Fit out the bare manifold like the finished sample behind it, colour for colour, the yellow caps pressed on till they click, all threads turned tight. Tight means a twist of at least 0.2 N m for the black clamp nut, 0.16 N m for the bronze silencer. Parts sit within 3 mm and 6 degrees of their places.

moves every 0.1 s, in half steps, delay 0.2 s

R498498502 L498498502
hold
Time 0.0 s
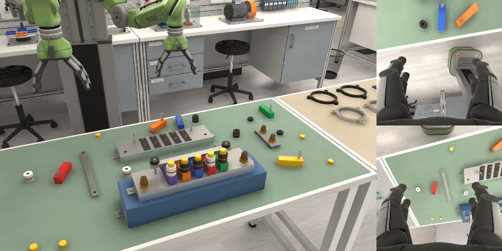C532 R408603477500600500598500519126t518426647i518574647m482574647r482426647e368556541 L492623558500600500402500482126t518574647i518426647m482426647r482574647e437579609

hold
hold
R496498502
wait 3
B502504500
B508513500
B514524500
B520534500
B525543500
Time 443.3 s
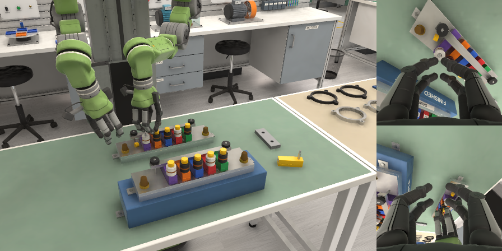C532 R447628448518597517433500574026t518479647i518521646m482521647r482479647e411584509 L472641477506600497548500588004t518510647i518490647m482490646r482509646e492586553

L500500502
L500502502
L500510502
L500520504
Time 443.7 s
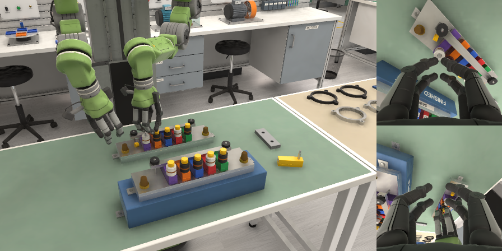C532 R447628448518597517433500574026t518479647i518521646m482521647r482479647e411584509 L472641477506600497548500588004t518510647i518490647m482490646r482509646e492586553

L500524506
L501524508
L501524508
L503522508
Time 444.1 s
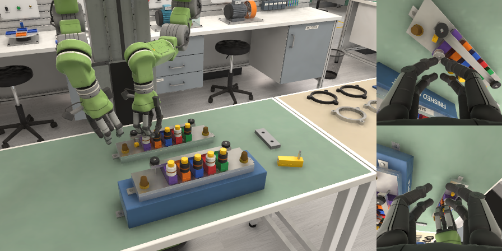C532 R447628448518597517433500574026t518479647i518521646m482521647r482479647e411584509 L472646478506600497548500588004t518510647i518490647m482490646r482509646e492587553

L503522510t500498499i500501500
L503522508
Lt500498500i500503500
Lt500498501i500504501r500501501
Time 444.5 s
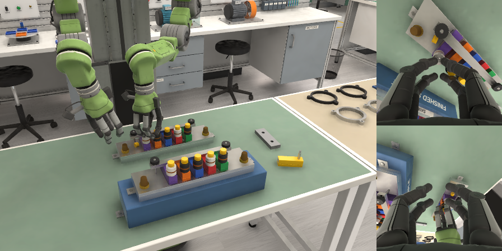C532 R447628448518597516433500574026t518479647i518521646m482521647r482479647e411584509 L472646478505600496548502588005t518510646i518489646m482490646r482509646e492588554

L503522508t500497501i500505502
L503526510t500497501
L503530510i500506502
hold
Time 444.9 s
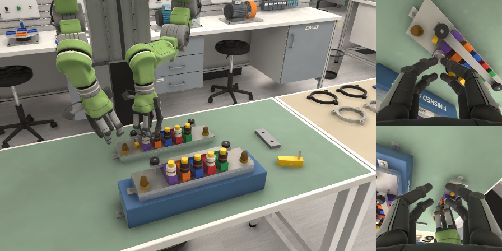C532 R447628448518597516433500574026t518479647i518521646m482521647r482479647e411584509 L472646478504600496548501588004t518510647i518490647m482490646r482510647e492588554

hold
Lt500499498i500499498
Lt500497496i500497497
L505534512t500496495i500494497
L503532512t501496497i500497498
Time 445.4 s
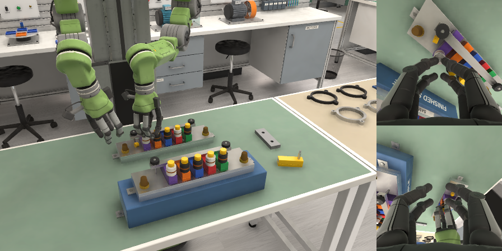C532 R447628448518597516433500574026t518479647i518521646m482521647r482479647e411584509 L472646478504600496548502588004t518511647i518490647m482490646r482510647e492588554

L503534510t501496500i500499501r500503501
Lt501497503i500504503r500507502
hold
Lt499502503i500505503r500505502
